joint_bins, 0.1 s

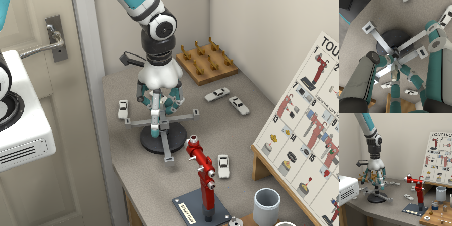R joints -2 20 129 1 31 16, 456 14 107, -1 1 -100, 96 -27 -1, 20, tips 0 -19 146, 89 -29 145, 10 15 145, -10 15 145, -89 -29 145. Torso joints 759. Base. Camera 68 -989 1030, 28 70 -66, 91 -41 -4

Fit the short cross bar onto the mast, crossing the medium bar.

128 128 128 128 128 128 11 128 124 130 128 128 128 129 130 129 127 130 129 128 128 128 128 128 128 128
